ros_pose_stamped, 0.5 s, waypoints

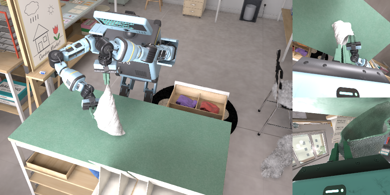R 618 -46 928, 78 61 -15, -62 76 -17, 16. L 599 33 1178, 0 1 -100, 22 -97 -1, 3. Base. Camera 1673 530 2019, -76 -20 -63, -28 96 4
right_pose: {position: {x: 0.6184, y: -0.0459, z: 0.9285}, orientation: {x: -0.308, y: 0.692, z: 0.157, w: 0.634}}
right_gripper: {position: 0.0156}
left_pose: {position: {x: 0.5991, y: 0.0327, z: 1.1776}, orientation: {x: -0.994, y: -0.113, z: 0.001, w: 0.003}}
left_gripper: {position: 0.0026}
base: {forward: 0.0000, left: 0.0000, turn_left: 0.000}

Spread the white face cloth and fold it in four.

right_pose: {position: {x: 0.6183, y: -0.0459, z: 0.9285}, orientation: {x: -0.308, y: 0.692, z: 0.157, w: 0.634}}
right_gripper: {position: 0.0047}
left_pose: {position: {x: 0.5990, y: 0.0327, z: 1.1778}, orientation: {x: -0.994, y: -0.114, z: 0.001, w: 0.003}}
left_gripper: {position: 0.0000}
